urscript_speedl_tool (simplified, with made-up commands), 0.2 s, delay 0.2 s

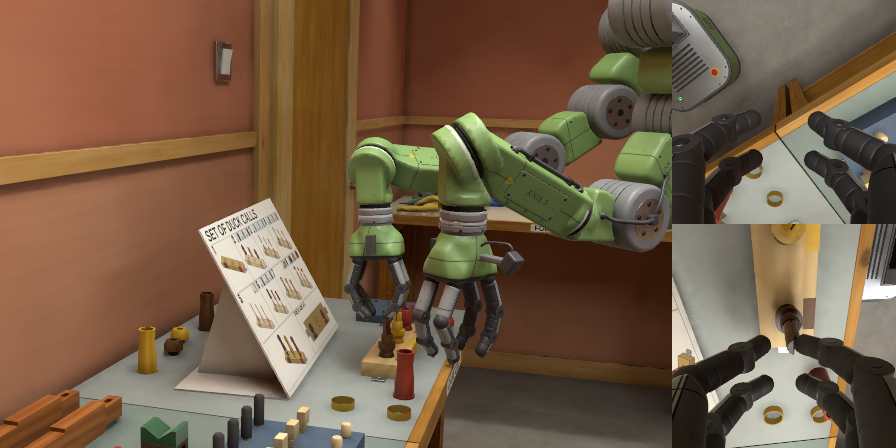R 84 369 1407, 7 99 -9, 96 -9 -26, 18, tips 19 -18 146, 18 16 146, -18 17 147, -18 -17 146. L 164 318 1043, 0 100 0, -77 0 -64, 36, tips 18 26 146, 18 -26 147, -18 -26 147, -18 26 147. Base. Camera 1301, 0 15 99, 100 -3 0

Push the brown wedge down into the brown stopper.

right: speedl(in_tool([0.001, -0.009, 0.032, 0.00, 0.00, 0.00]), a=5)
right: rq_move(210)
right: set_thumb([0.000, 0.000, 0.000])
right: set_index([0.000, 0.000, 0.000])
right: set_middle([0.000, 0.000, 0.000])
right: set_ring([0.000, 0.000, 0.000])
left: speedl(in_tool([0.000, 0.000, 0.000, 0.00, 0.00, 0.00]), a=5)
left: rq_move(183)
left: set_thumb([0.000, 0.000, 0.000])
left: set_index([0.000, 0.000, 0.000])
left: set_middle([0.000, 0.000, 0.000])
left: set_ring([0.000, 0.000, 0.000])
set_base([0.000, 0.000, 0.00])
